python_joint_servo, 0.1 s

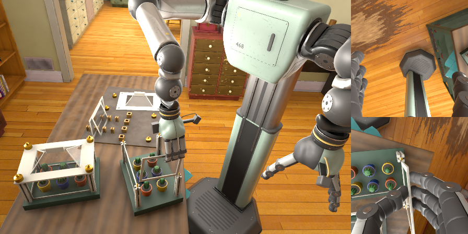R joints 99 11 -105 88 -66 9 100, 539 42 257, 3 18 -98, 35 92 17, 0, tips 0 -9 144, 23 7 146, 0 7 146, -23 6 146. L joints 145 60 -140 116 -80 22 -110, 448 384 377, -1 0 -100, 40 -92 0, 126, tips 0 76 145, 23 -74 147, 0 -74 147, -23 -74 147. Torso joints 924. Base. Camera 931 440 847, -56 -56 -61, -74 67 6
right.servo_j([1.721, 0.185, -1.837, 1.539, -1.154, 0.161, 1.737])
right.gripper.move(0.000)
right.move_thumb(0.000, -0.009, 0.144)
right.move_index(0.023, 0.007, 0.146)
right.move_middle(0.000, 0.007, 0.146)
right.move_ring(-0.023, 0.006, 0.146)
left.servo_j([2.525, 1.054, -2.444, 2.024, -1.396, 0.377, -1.920])
left.gripper.move(0.126)
left.move_thumb(0.000, 0.076, 0.145)
left.move_index(0.023, -0.074, 0.147)
left.move_middle(0.000, -0.074, 0.147)
left.move_ring(-0.023, -0.074, 0.147)
torso.move(0.924)
base.move(0.000, 0.000, 0.000)

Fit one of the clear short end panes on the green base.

right.servo_j([1.712, 0.184, -1.840, 1.535, -1.148, 0.155, 1.733])
right.move_thumb(0.000, 0.009, 0.135)
right.move_index(0.023, -0.002, 0.142)
right.move_middle(0.000, -0.002, 0.142)
right.move_ring(-0.023, -0.004, 0.142)
left.servo_j([2.524, 1.053, -2.444, 2.024, -1.395, 0.377, -1.919])
